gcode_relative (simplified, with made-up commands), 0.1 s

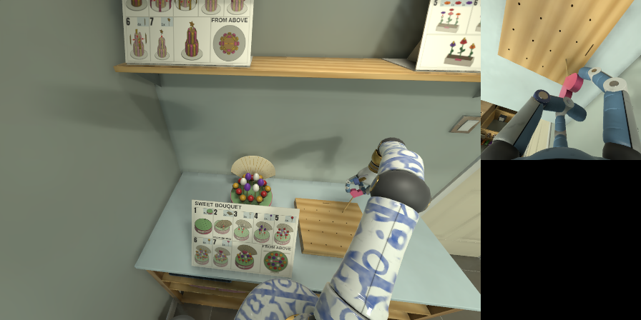R 582 -303 1018, -1 1 -100, 100 1 -1, 57, tips 0 28 103, 37 19 149, -36 19 148. Base. Camera 25 161 1627, 76 10 -64, 12 -99 0

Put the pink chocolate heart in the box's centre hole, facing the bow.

G91 G1 X0.2 Y0.4 Z13.2 A0.0 B0.0 C0.0 S42.6
